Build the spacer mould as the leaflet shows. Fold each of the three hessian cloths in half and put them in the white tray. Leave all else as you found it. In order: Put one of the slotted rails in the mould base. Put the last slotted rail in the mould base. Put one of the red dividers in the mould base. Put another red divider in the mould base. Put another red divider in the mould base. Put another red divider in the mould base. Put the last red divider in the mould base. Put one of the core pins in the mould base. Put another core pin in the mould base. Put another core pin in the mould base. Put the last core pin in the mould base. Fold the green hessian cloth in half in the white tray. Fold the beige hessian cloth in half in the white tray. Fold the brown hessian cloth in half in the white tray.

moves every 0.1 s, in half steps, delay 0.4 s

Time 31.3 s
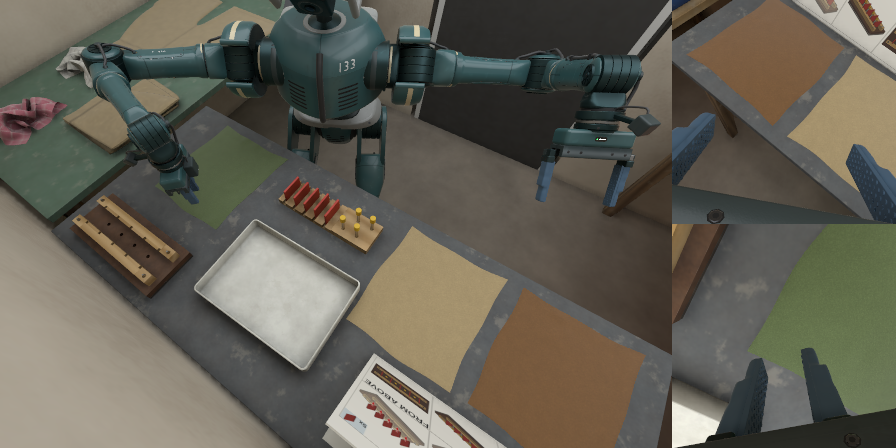C561 R404670369500600500479500598030e358618428 L605634332492575434401500513110e622636429

R596504520500466498500e544472436
R596504520500466500500e552470433
R596504520500466500500e561474430
R594504520500466498500e567480433
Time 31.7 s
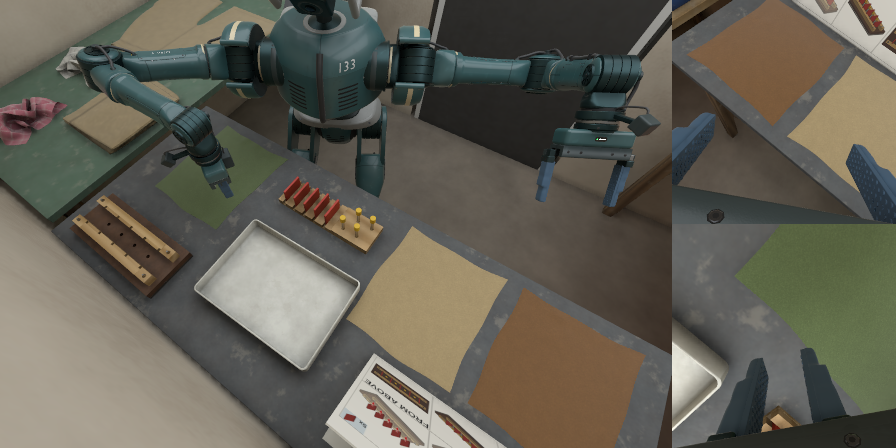C561 R426671374500600500453500588027e365613414 L605634332492575434401500513110e622636428

R590504520500468498500
R574510517500472498500
R557518513500480498500
R530524504500490498500
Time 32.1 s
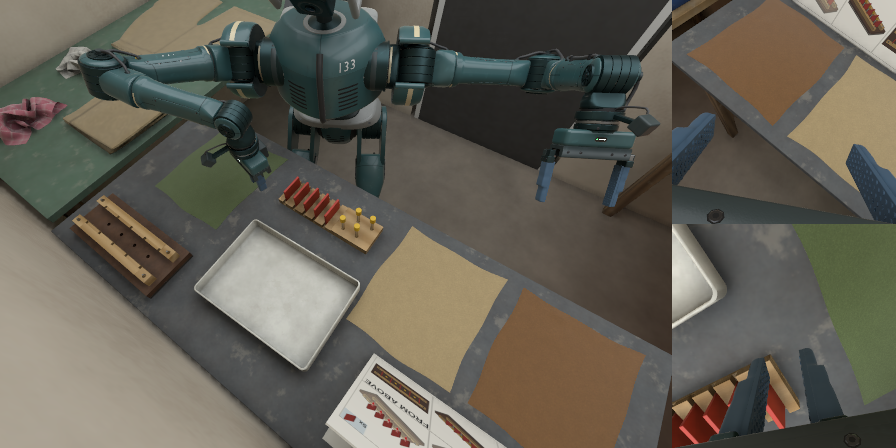C561 R446672378499600500432500574027e378607400 L605634332492575434401500513110e622636428

R510524501
R500516500
R500506500500500500500
hold
